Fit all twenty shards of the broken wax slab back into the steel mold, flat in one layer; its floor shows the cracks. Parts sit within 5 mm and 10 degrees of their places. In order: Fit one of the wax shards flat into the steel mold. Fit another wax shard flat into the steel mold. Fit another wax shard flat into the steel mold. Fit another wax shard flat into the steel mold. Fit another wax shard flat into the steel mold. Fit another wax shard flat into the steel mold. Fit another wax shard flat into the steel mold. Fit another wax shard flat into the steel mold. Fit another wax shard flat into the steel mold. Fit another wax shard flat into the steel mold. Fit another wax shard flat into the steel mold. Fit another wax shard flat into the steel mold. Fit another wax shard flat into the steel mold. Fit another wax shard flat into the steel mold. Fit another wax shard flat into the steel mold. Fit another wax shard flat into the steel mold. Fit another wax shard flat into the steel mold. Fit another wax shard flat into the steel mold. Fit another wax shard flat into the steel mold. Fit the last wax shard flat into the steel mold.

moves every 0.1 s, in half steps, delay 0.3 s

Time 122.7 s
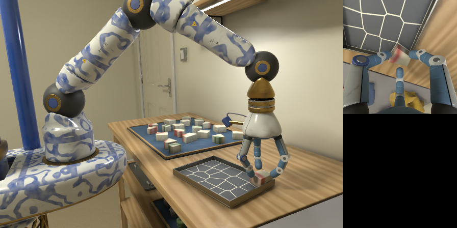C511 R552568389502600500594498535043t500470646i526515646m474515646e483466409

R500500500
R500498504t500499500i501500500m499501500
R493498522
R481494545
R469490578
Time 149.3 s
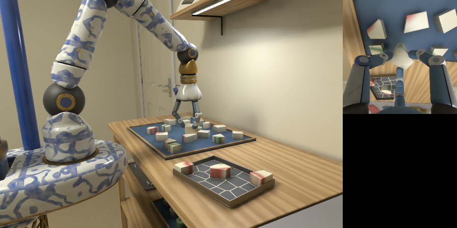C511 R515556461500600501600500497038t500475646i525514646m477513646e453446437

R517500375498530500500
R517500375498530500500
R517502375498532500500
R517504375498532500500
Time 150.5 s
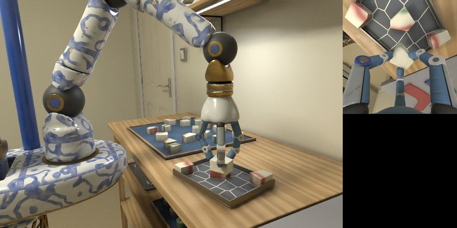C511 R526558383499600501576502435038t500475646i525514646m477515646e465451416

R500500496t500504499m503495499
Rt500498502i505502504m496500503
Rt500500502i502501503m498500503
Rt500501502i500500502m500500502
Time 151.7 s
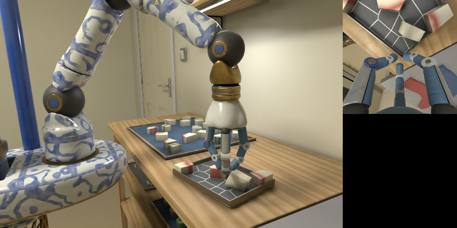C511 R527559375500600501572501431015t500486647i514508647m486508647e468454412

Rt500498500i502501500m498501500
Rt500498500i502501500m498501500
Rt500498500
Rt500497500i502501500m498501500
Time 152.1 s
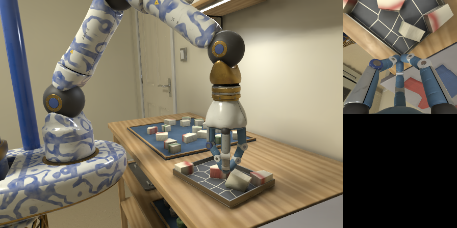C511 R527559375500600501572501431001t500493647i509505647m492505647e468454412

Rm498501500
hold
Rt500497500
hold
Rt500497500
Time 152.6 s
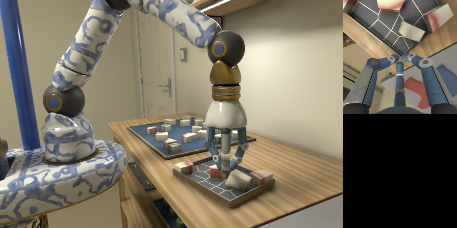C511 R527559375500600501572501431009t500489647i511506647m489506647e468454412

Rt500497500
hold
Rt500497500
hold
R502500502500506500500t500497499
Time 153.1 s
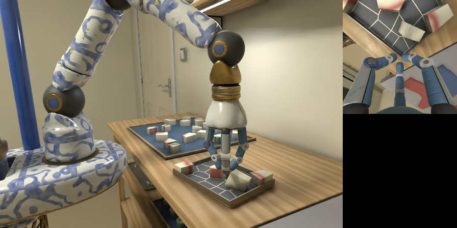C511 R527559375500600501572501431012t500485647i512507647m488507647e468454412

R504498504500516500500t500497499
R506498506500530500500
R508498508500548500500t500497499
R510500509500560500500t500497500
R511502511500568500500t500496500
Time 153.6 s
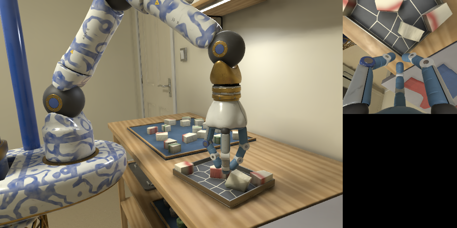C511 R528559376500600501569501427015t500480646i512507647m488507647e469454412

R511502513500568500500t500495501
R511502513500570500500t500495500
R511502513498568500500t500495500
R513502513498568500500t500495500
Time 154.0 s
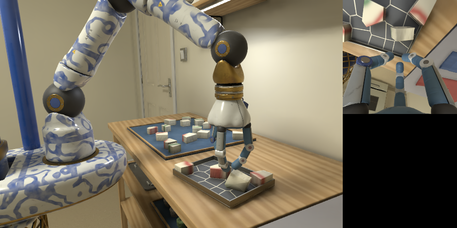C511 R530559377500600501535501406018t500476646i512507647m488507647e471455415

R513500513500568500500t500495501
R511500511500566500500t500494501
R510502509500558500500t500495500
R508504508500542500500t500495500
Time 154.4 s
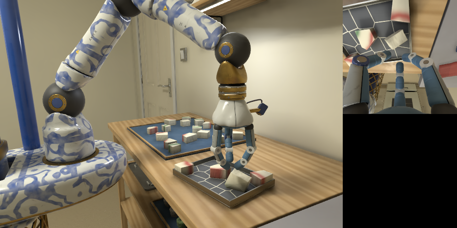C511 R532559380499600500491500400022t500471646i512507647m488507647e473457420

R504504504500526500500t500495500
Rt500495500
R500500500t500495500
Rt500495500
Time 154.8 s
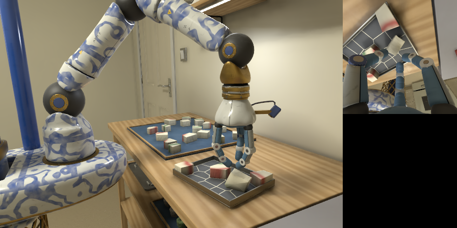C511 R534559382499600500449500414026t500464647i512507647m488507647e476459424

hold
R500504500500502498500
R500518498500504498500
R498528498500504500500
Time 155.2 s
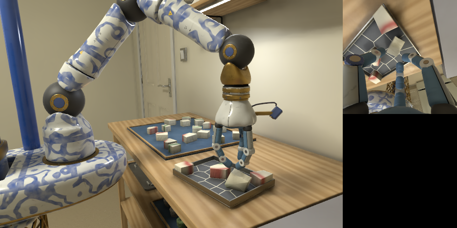C511 R534560382499600500443500418031t500457647i512507647m488507647e476459424

R498532498
R500530500
R500528500
R502522502
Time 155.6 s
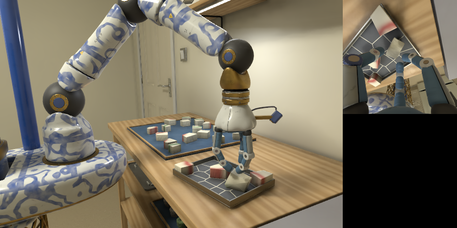C511 R534563382500600500441500419032t500455647i512507647m488507647e477460424

R502514504
R504508504
hold
hold
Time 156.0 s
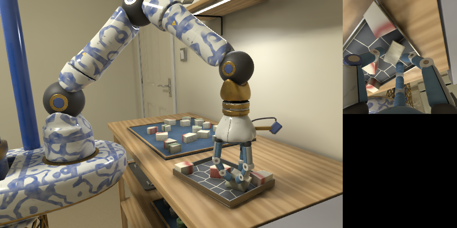C511 R534569382499600500441500419032t500455647i512507647m488507647e480462423

hold
Rt500505500
hold
Rt500505500
Rt500505500
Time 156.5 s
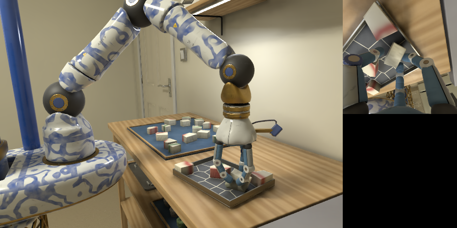C511 R535570383500600500441500419032t500455647i512507647m488507647e481463424

Rt500505500
Rt500505500
Rt500505500
Rt500505499m500500499
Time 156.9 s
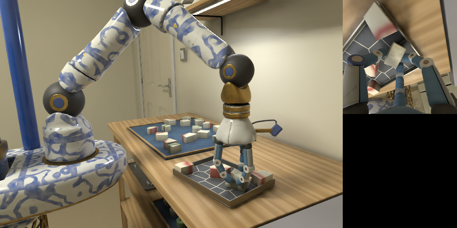C511 R535570383500600500441500419028t500462647i512507647m488507647e480463424

Rt500506499i499500499
Rt500507498i500499499m500499499
Rt500507498m501497499
Rt500507498i500497499m501496499
R500496502i500495499m501495499
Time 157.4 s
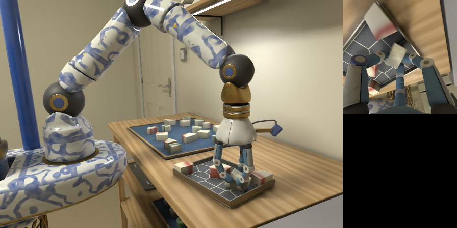C511 R535570383500600500441500419025t500467647i512508647m488508647e480463424

R500488502i499495499
R500474500
R500450500
R500436502
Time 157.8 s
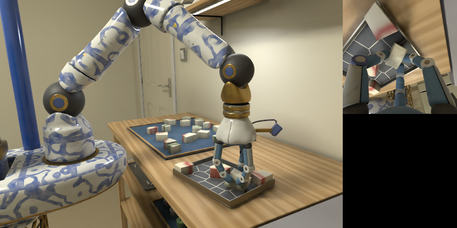C511 R535570383500600500441500419024t500468647i512508647m488508647e480463424

R509454519506500496500
R520486535517498491500
R536504562527494486500
R549508585535492482500
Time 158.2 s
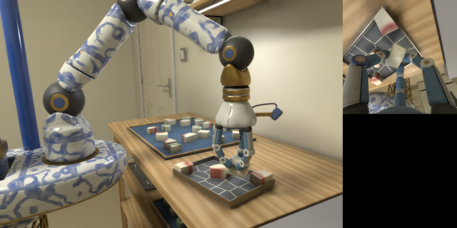C511 R535559383500600501441501419024t500468647i512508647m488508647e477459424

R556508599541492478500
R558508602544492475500
R558508604546492473500
R558508604544492473500
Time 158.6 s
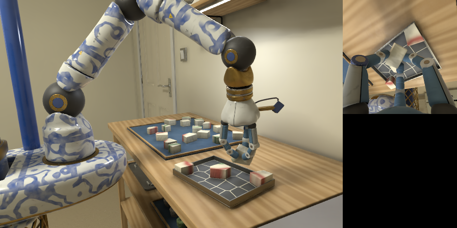C511 R543560398510597520445523419024t500468647i512508647m488508647e476458422

R560510606544492473500
R558510604544494473500
R558510600544494471500
R553510591540496472500
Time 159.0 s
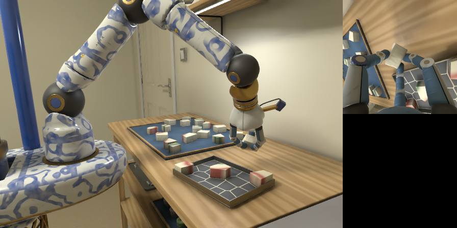C511 R556561421524584549457555428024t500468647i512508647m488508647e479461417

R542508571529498478500
R527508548521498485500
R513530525
R506552508504500496500
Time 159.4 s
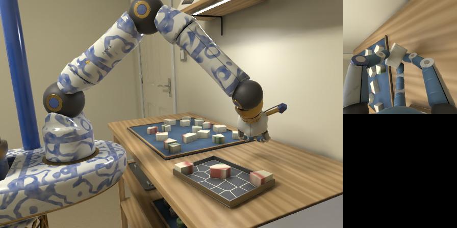C511 R567563441535561571471579446024t500468647i512508647m488508647e486469412

R502554502
R500542498
R498528498
R498518500e508512504
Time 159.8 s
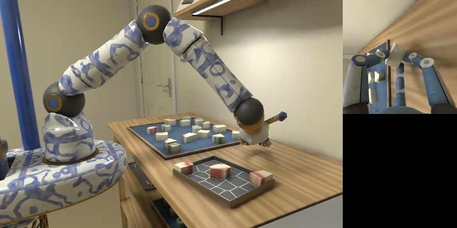C511 R570570446537555575476584451024t500468647i512508647m488508647e490476410

R500510500
hold
R500500500
hold
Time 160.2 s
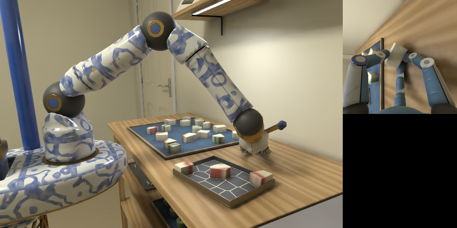C511 R570575446537555575476584451024t500468647i512508647m488508647e493480410

Rt500495500i500499500m501499500
Rt500493501i500498500m501498500
Rt500492501i500497499m501497499
Rt500493501
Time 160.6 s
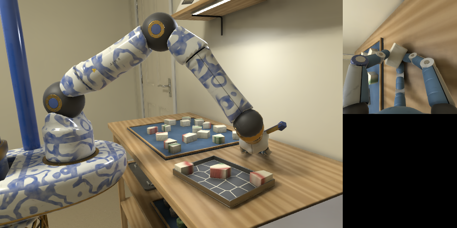C511 R570575446537555575476584451024t500468647i512508647m488508647e493480410

Rt500495500i499500500m500500499
Rt500496499m500501500
Rt500496500
Rt500497500i500501500
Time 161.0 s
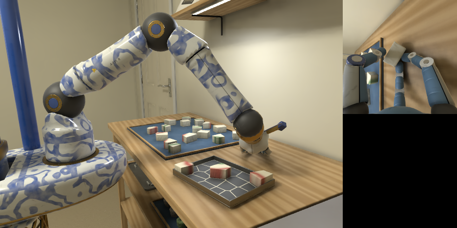C511 R570575446537555575476584451029t500458648i512505646m489505646e493480410

Rt500498500
hold
hold
R496500494
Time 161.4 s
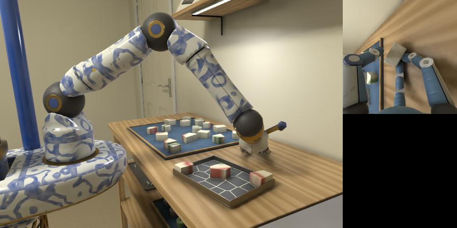C511 R570575446537555575476584451032t500454647i511507647m489506646e493480410

R495500490
R491500483
R489498479
R487496475
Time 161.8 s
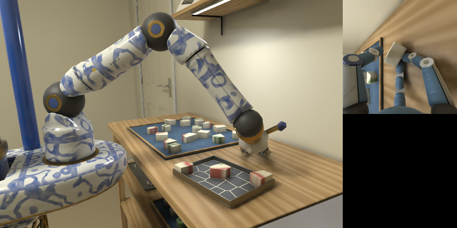C511 R570575445537555575476584451032t500453647i512507646m489506646e493480410

R487490475
R489474481492500506500
R493458486481500509500t500499499
R498462496477500511500
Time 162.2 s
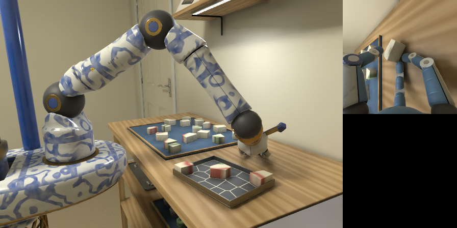C511 R567575441537555575476584451032t500453647i512507647m489506646e492479408

R504474506477500513500
R509480517469500516500t500499500
R511474523459500520500
R512470529453500523500
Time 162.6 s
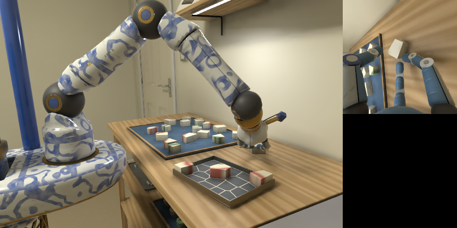C511 R566569438534565568471576441033t500452646i511507647m489506646e488472412

R514470529452500525500
R516470529450500525500
R514472531451502523500
R514472531451502521500
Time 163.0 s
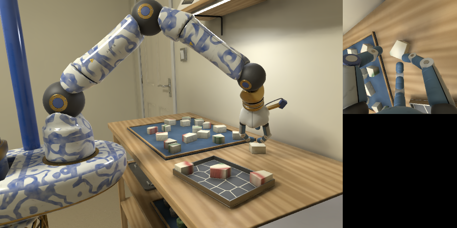C511 R568564442522586546462552423034t500452646i512507647m489506646e486468426

R512476527455500521500
R509482521465500518500
R505490514475500513500
R502496508
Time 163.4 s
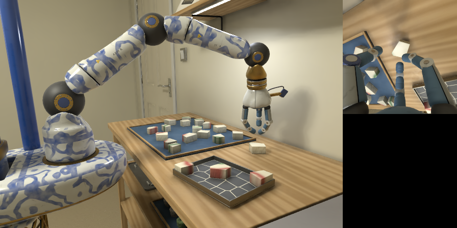C511 R571558447508599515456517412034t500452647i512507647m489506646e487474442

R500500502496500502500
hold
hold
R500500500500484500500t500515500i514508500m486508501
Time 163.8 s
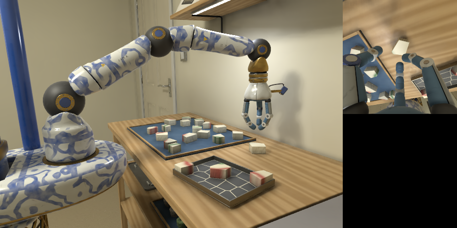C511 R572557449500600500455500410034t500452647i512507647m489506646e491482448

R500502500500464500500i517510500m483510500
R500506498500438500500m485509500
R500508498500418502500
R500510498500406502500
R498510498500402500500
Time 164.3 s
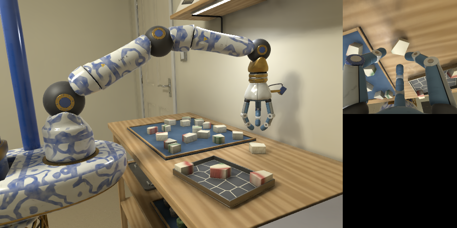C511 R572557449500600500467500406041t500463647i521512647m479512647e491482448

R498510500500402500500
R498508500500402500500
R500510498500406502500
R498508498500414500500
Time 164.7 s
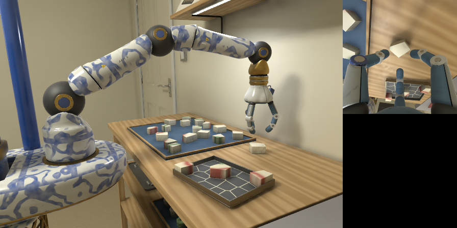C511 R571559449500600500530500404050t500466647i528517647m471517647e491482445

R500506498500432500500
R500504500500454500500
R500502498500478500500
R498500500500492500500
